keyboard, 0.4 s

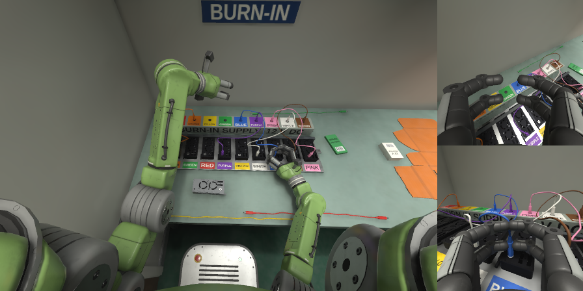R 247 634 425, -32 2 95, 95 0 32, 0, tips 18 -7 130, 18 5 130, -18 10 129, -18 -10 129. L 7 397 536, 45 57 69, 84 0 -55, 21, tips 19 18 131, 18 -19 130, -18 -19 130, -18 19 131. Base. Camera 711, 0 82 57, 100 0 0

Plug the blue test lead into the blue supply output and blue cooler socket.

R> f7 s2 L> s1 x1
